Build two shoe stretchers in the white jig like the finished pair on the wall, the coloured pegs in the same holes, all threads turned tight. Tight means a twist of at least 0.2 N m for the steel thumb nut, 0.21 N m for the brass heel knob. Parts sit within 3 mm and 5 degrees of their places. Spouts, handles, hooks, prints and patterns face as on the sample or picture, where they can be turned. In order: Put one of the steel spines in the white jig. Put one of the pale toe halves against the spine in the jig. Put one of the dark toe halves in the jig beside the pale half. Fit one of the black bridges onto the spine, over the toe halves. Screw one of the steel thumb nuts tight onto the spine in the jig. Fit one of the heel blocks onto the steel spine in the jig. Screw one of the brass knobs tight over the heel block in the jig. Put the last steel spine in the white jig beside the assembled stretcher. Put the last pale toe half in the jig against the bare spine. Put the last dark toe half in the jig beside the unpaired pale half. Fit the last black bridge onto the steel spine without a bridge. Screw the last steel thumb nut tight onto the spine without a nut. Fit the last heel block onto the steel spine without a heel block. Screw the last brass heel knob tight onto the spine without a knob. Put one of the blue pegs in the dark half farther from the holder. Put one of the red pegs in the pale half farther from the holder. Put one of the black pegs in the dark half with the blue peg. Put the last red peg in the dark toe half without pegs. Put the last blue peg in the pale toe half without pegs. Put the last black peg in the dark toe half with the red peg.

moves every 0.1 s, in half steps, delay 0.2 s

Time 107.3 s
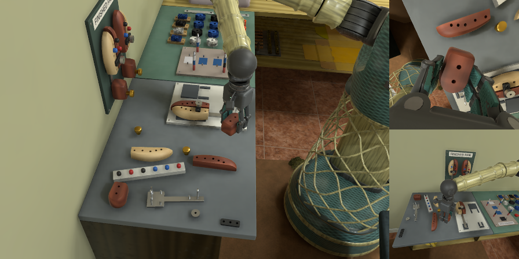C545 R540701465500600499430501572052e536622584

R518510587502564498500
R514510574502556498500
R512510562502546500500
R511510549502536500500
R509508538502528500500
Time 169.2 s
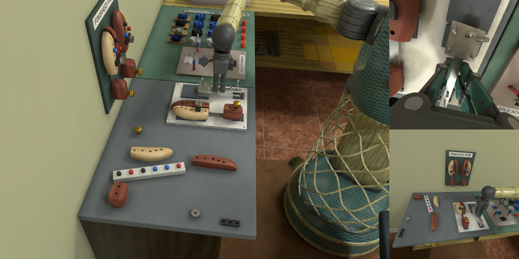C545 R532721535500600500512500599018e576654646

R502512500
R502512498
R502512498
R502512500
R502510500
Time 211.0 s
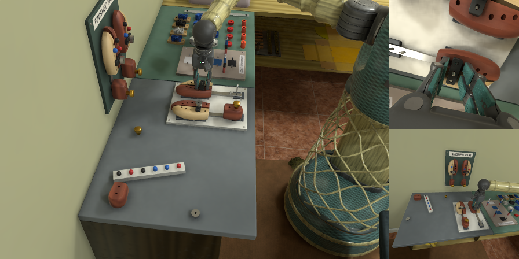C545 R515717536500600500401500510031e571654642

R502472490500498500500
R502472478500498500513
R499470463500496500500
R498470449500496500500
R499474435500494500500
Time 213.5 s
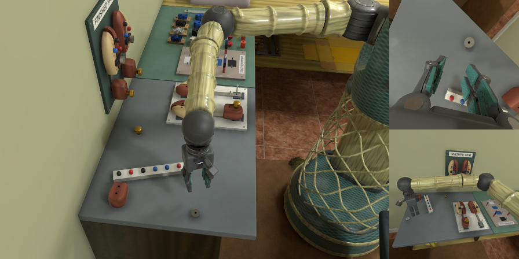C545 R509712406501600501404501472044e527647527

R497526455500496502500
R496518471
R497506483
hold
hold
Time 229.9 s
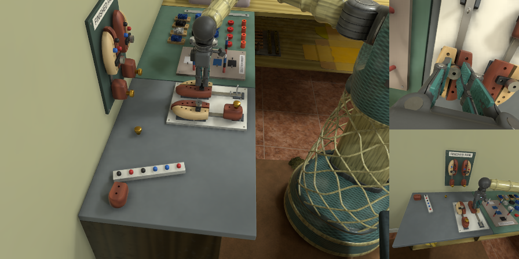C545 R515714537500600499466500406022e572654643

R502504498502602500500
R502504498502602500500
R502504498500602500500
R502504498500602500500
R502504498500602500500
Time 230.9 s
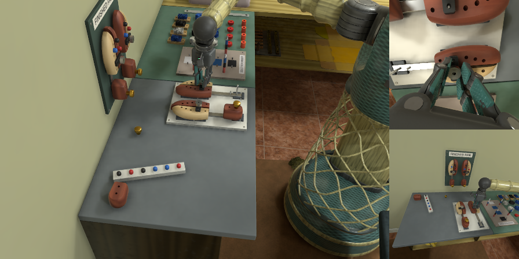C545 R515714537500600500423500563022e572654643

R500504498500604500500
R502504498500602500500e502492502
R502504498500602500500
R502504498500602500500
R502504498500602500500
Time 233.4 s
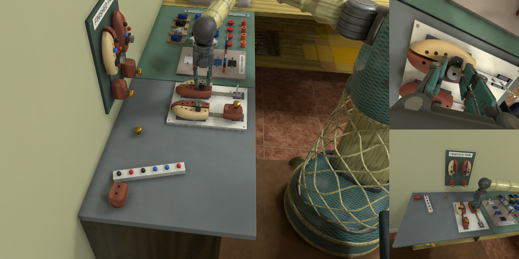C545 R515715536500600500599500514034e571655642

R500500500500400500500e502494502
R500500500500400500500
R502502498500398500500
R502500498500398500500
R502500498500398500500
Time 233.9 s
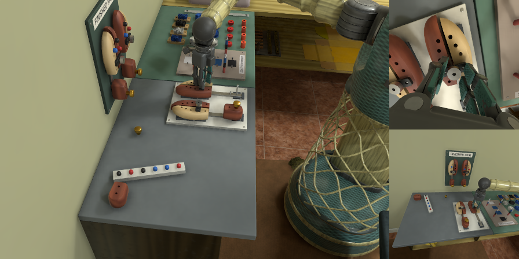C545 R515715536500600500556500583034e571654642

R502500498500398500500
R502500500500400500500
R502500500500400500500
R502500498500400500500
R502500498500398500500
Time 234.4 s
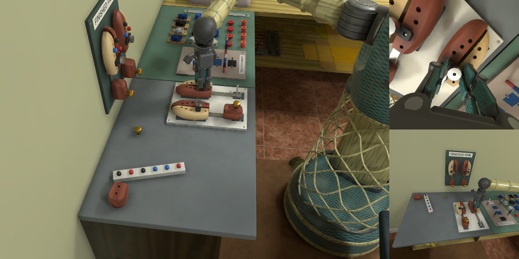C545 R515715536500600500456500590034e571654642

R502500500500398500500
R502500500500400500500e503492505
R502500498500400500500
R502500498500398500500
R502500498498398500500
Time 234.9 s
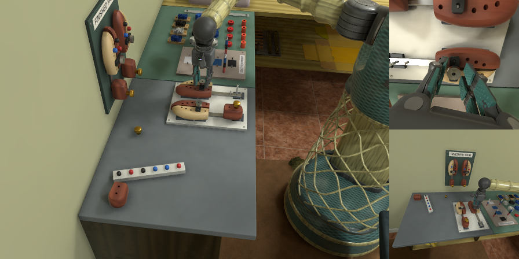C545 R515714537500600500401500517034e571653642

R502500500498398500500
R502500500500400500500
R502500498500400500500
R500500498500400500500
R502500498500400500500
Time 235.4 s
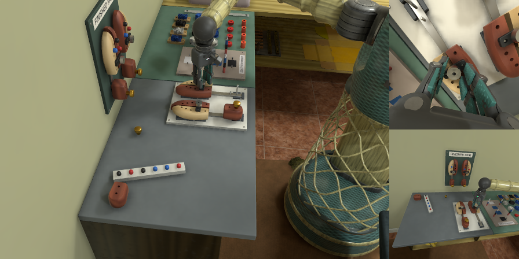C545 R515714537500600500423500436034e572654643

R502500500500398500500
R502500500500398500500
R502500498500398500500
R502500498500400500500
R502500500500408500500
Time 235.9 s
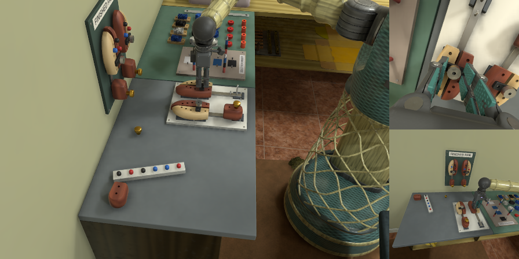C545 R515714536500600500518500402034e571654642

R502500500500426500500e503492505
R502500498498448500465
R502502498500476500500
R502500500500494500500
R502500498
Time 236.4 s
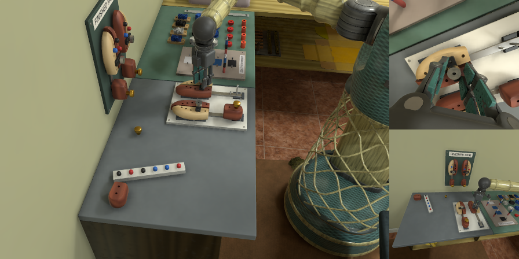C545 R515714536500600500576500434022e571653642

R502502498500510500500
R502502498500534500500
R502504498500562500500
R502504498500584500500
R502504498500596500500
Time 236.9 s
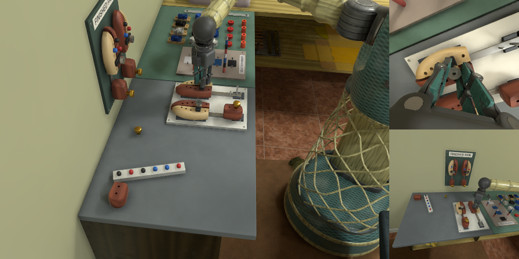C545 R515714536500600500564500423022e571653643

R502504498502600500500
R502504498502602500500
R502504498500602500500
R502504498500602500500
R502504498500602500500
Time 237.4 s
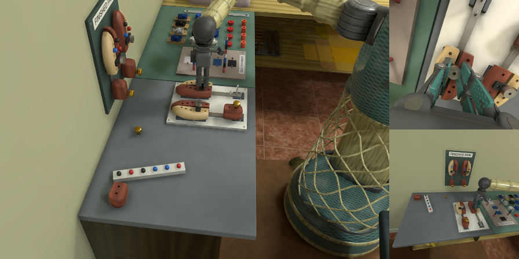C545 R515714536500600500478500402022e572654643

R502504498502602500500
R502504498502602500500
R502504498500602500500
R502504498500602500500e500492500
R502504498500602498500
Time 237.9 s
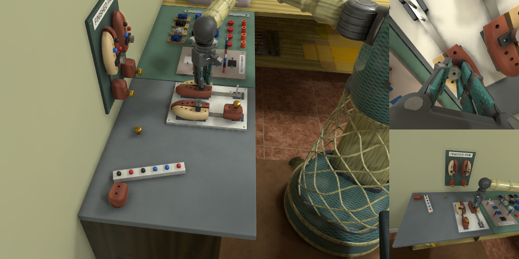C545 R515714537500600500412500452022e572654643

R500504498500602500500
R500504498500600500500
R500504498500602500500
R500504498500602500500
R500504498500602500500
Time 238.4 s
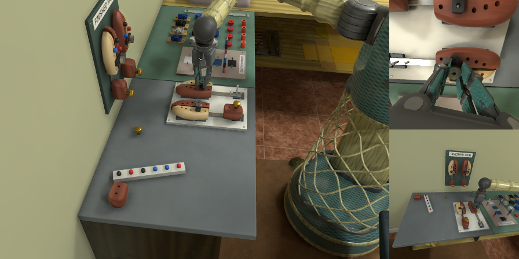C545 R515714537500600500415500552022e572654643

R500504498500602500500
R500504498500602500500
R500504498500600500500
R500504498500602500500
R500504498500602500500
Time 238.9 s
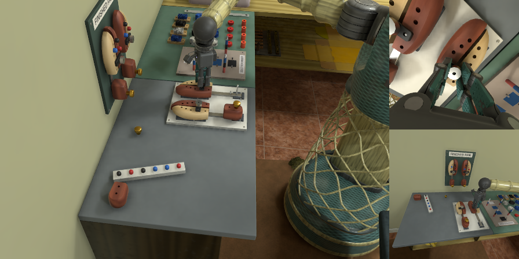C545 R515714536500600500493500600022e572654643

R500504498500602500500
R500504498500602500500
R500504498500602500500e502494502
R500504498500602500500
R500504498500602500500
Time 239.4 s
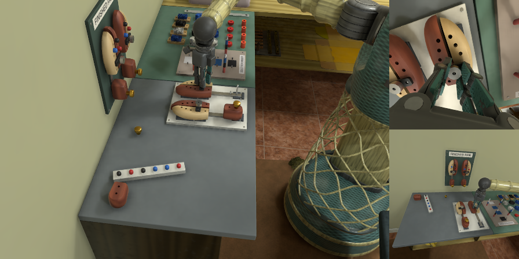C545 R515714536500600500577500563022e571654643

R502504498500586500500
R502504498500568500500
R502504498500542498500
hold
hold
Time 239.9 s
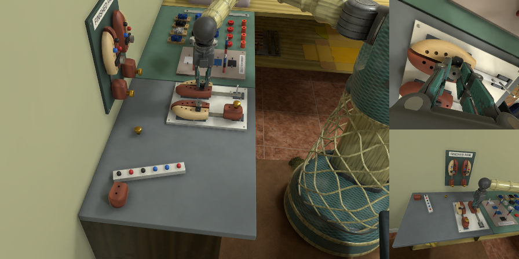C545 R515714536500600500600500491022e571654642

R502504498500500500513
hold
hold
hold
hold
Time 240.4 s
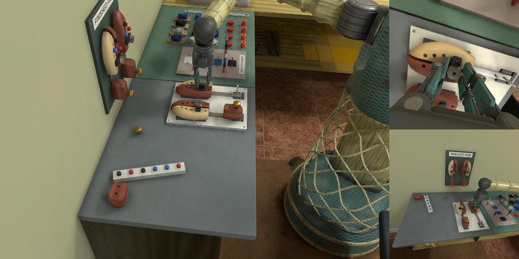C545 R515715536500600500599500487035e571654642

R502500500500480500500
R502500500500454500500
R502500500500430500500
R502500498500410500500
R502500498500402500500
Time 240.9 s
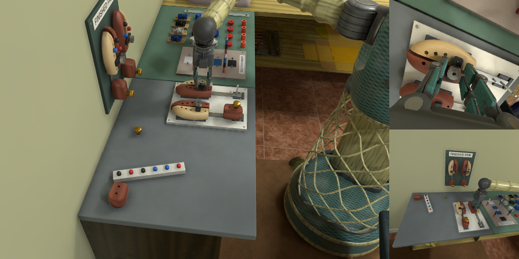C545 R515715536500600500600500504035e571654643

R502500498500400500500
R500500500500400500500
R500500500500398500500
R502500500500400500500
R502500498500400500500
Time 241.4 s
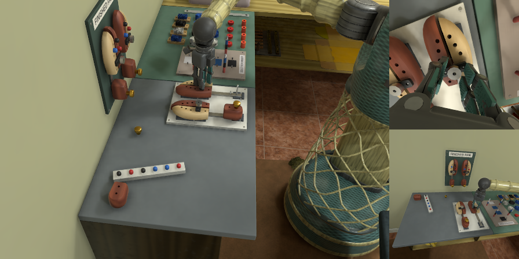C545 R515715536500600500551500586035e571654642

R502500498500400500500e503496505
R502500498500400500500
R502500498500398500500
R502498498498398500500
R502500500500398500500
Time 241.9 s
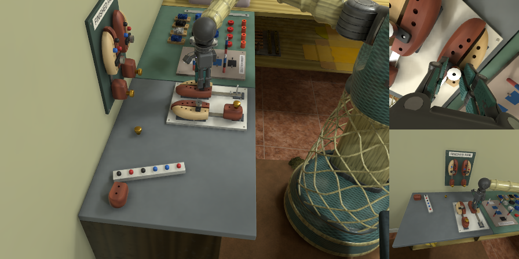C545 R515715536500600500460500592035e571654642

R502502500500400500500
R502502498500400500500
R502500500500398500500
R502500500500400500500e503492505
R502500498500400500500
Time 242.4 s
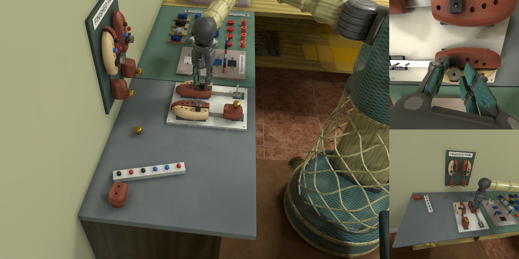C545 R515715536500600500402500520035e571654643

R502500498500398500500
R502500498498400500500
R502500500498400500500
R502500500500398500500
R502500498500398500500
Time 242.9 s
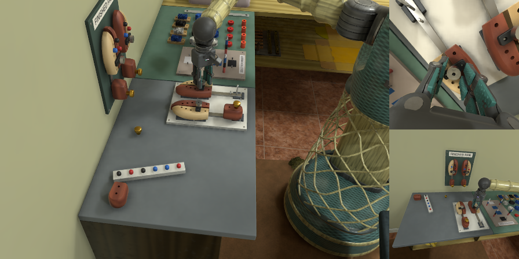C545 R515715536500600500427500432035e571654643

R502500498500400500500
R502500500500400500500
R502500500500398500500
R502500498498398500500
R502500498498404500500
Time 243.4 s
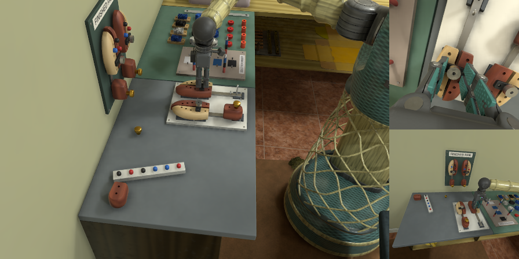C545 R515714536500600500513500401035e571654642

R500500500500422500500
R502500500500444502465
R502500498500470502500
R502500498500490500500
hold
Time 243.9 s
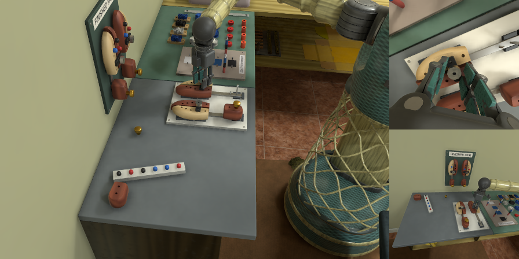C545 R515714537500600500575500434023e572654643

R502500498500508500500
R502502498500530500500e502492502
R502504498500556500500
R502504498500580500500
R502504498500594500500
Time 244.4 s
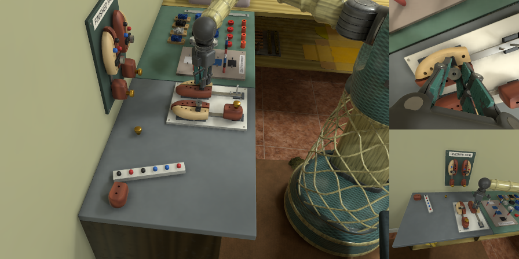C545 R515715536500600500565500424022e571653643

R502504498500600500500
R502504498500600500500
R502504498500602500500
R502504498500604500500
R502504498500602500500
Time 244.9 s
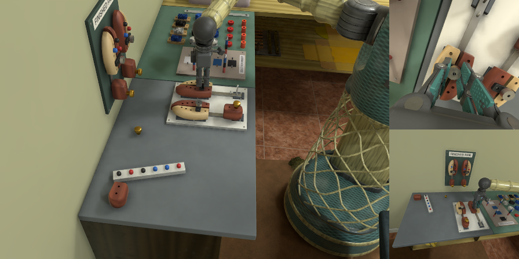C545 R515715536500600500492500400022e572654643

R500504498500602500500
R500504498500602500500
R500504498500602500500
R500504498500602500500
R502504498500602500500e500494500
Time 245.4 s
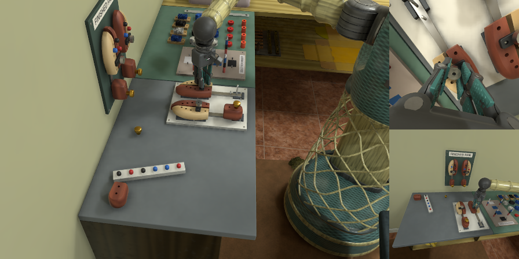C545 R515715536500600499410499457022e572654643

R502504498500602500500
R500504498500602498500
R500504498500602498500
R502504498500602500500
R502504498500602500500
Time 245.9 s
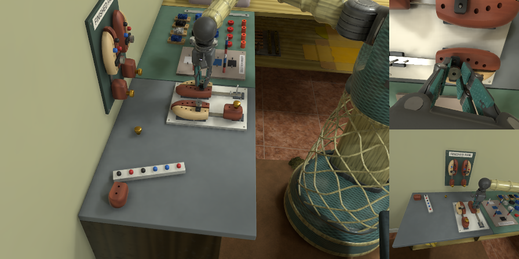C545 R515715536500600500409500541022e572654643

R502504498500602500500
R500504498500602500500
R500504498500600498500
R502504498500602500500
R502504498500602500500
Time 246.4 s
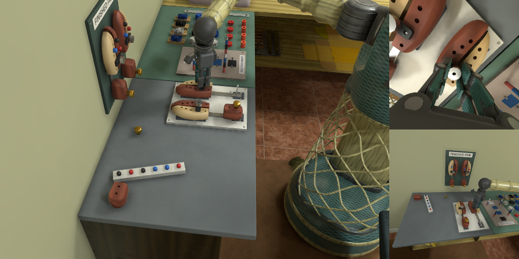C545 R515715536500600500480500598022e571654643

R502504498500602500500
R502504498500602500500e502494502
R502504498500602500500
R502504498500602500500
R502504498500602500500
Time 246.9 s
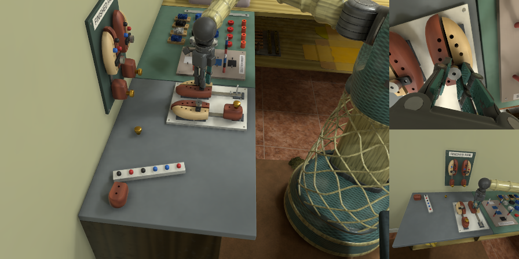C545 R515715536500600500575500566022e571654643

R502504498500592500500
R502504498500572500500
R502504498500546500500
R502504498500520500500
hold
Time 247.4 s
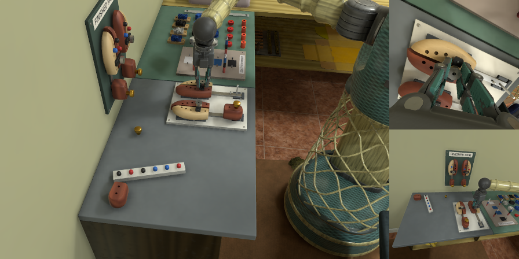C545 R515715536500600500600500492022e571654643

hold
R502504498500500500512
hold
hold
hold
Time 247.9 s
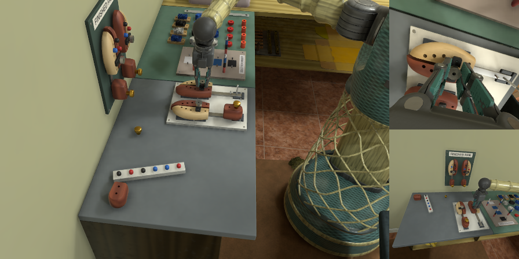C545 R515715536500600500599500487027e571654643

R502500500500496500500
R502498498500474500500
R502500498500448500500
R502500498500424500500
R502500500500406500500
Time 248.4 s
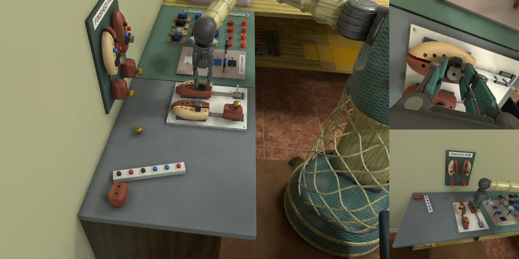C545 R515715536500600500600500495034e571654643

R502500500500400500500
R500500500500398500500
R500500498500398500500
R502502498500398500500
R502502500500398500500e503492505
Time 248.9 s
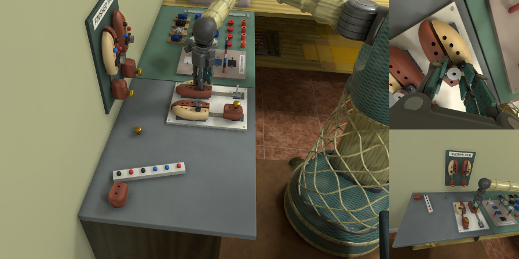C545 R515715536500600500562500578034e571655642

R502500500500398500500
R502498498500398500500
R502498498500398500500
R502500498500398500500
R502502500500398500500
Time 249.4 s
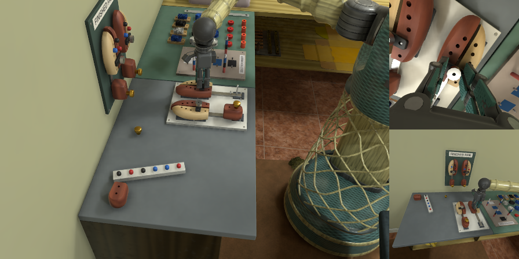C545 R515715536500600500471500596034e571654642

R502500500500398500500
R502500500498398500500
R502500498498398500500
R502500498500398500500
R502500498500398500500
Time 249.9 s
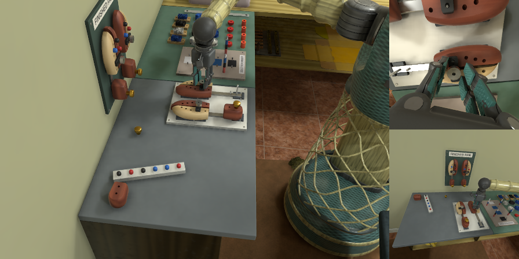C545 R515715537500600500405500531034e572654643

R502500498500398500500
R502498500500398502500e504494503
R502498500500404502500
R502500498500424500500
R502502498500446500466
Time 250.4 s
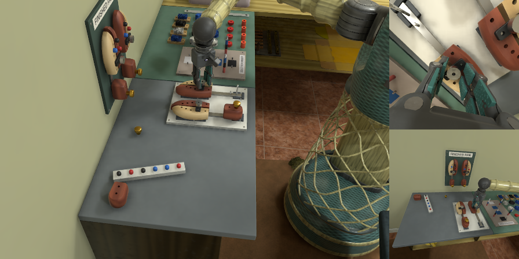C545 R515715536500600500415500447034e571654643

R502502498500472500500
R502500500
hold
R502500498500510500500
R502502498500532500500
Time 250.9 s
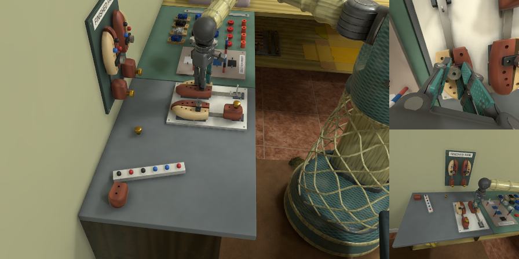C545 R515715536500600500444500417023e571654643

R502504498500556500500
R502504498500580500500
R502504498500596500500
R502504498500604498500
R502504498500604498500
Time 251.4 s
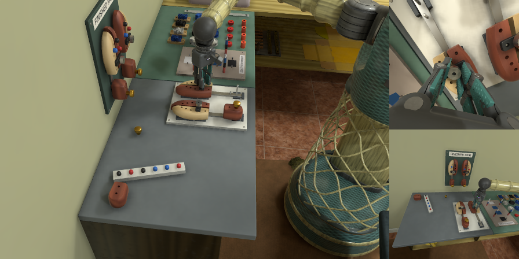C545 R515715537500600499417499445023e572654643

R502504498500604498500
R502504498500604498500
R502504498500604500500
R502504498500604500500
R500504498500604498500e500492502
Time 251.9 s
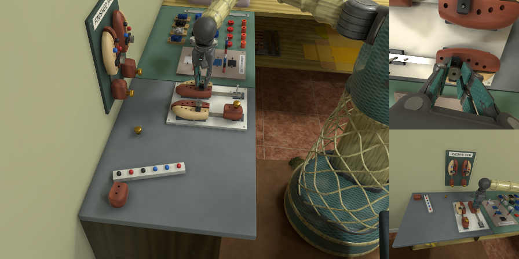C545 R515715537500600500411500546023e572654643

R500504498500604498500
R502504498502604500500
R502504498502602500500
R502504498500600500500
R502504498500588500500
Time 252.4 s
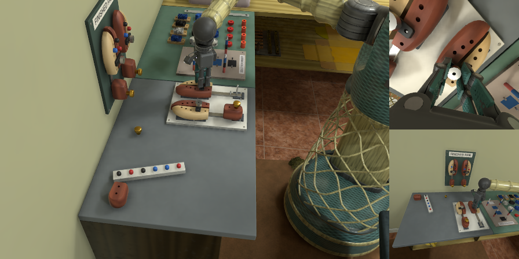C545 R515715536500600500487500599023e571654643

R502504498500574500500
R502504498500566500500
R502504498500564500500
R502502498500562500500
R500502498500554500500
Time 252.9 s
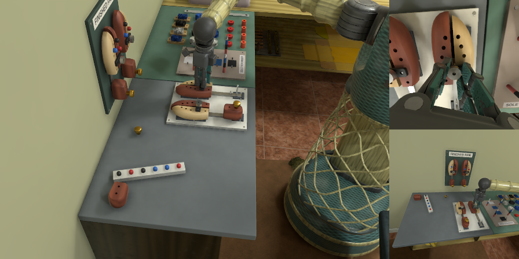C545 R515715536500600500555500584024e572654643

R500502498500532500500
hold
hold
R500502498500518500500
R500502498500532500500
